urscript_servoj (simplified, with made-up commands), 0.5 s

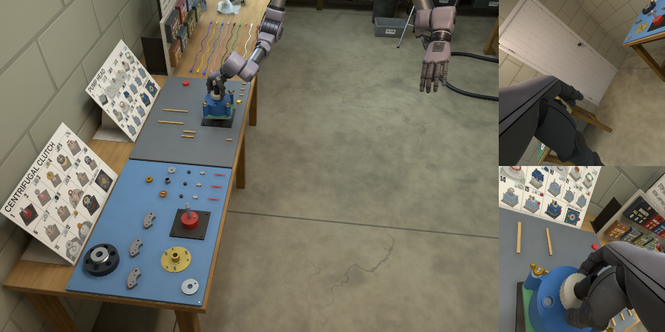R joints 16 7 73 -27 -106 113, 433 -433 135, -1 -1 -100, -49 -87 1, 52, tips 15 13 124, 24 80 125, 5 80 125, -12 43 56, -28 40 51. L joints 11 34 126 25 -82 1, 523 386 407, 26 20 -94, -95 24 -21, 96, tips 15 12 123, 26 -105 124, 5 -106 125, -16 -106 122, -40 -102 103. Torso joints 738. Base. Camera 1867 171 1213, -68 -22 -70, -30 95 0
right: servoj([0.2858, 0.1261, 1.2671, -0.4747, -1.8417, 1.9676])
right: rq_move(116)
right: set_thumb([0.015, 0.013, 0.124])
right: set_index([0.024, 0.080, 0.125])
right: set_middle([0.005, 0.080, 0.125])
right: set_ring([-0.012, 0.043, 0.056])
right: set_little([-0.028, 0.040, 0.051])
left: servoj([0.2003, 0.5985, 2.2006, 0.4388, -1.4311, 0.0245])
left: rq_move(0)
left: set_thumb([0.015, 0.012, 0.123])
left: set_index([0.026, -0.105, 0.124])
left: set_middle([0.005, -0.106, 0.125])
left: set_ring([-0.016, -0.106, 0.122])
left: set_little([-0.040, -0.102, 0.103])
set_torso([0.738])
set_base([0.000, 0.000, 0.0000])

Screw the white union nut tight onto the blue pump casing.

right: servoj([0.0705, 0.1469, 1.5346, -0.5026, -1.5099, 1.4309])
right: rq_move(101)
right: set_thumb([0.015, 0.010, 0.124])
right: set_index([0.024, 0.084, 0.126])
right: set_middle([0.005, 0.084, 0.125])
right: set_ring([-0.012, 0.042, 0.056])
left: servoj([0.2011, 0.5975, 2.2003, 0.4385, -1.4316, 0.0238])
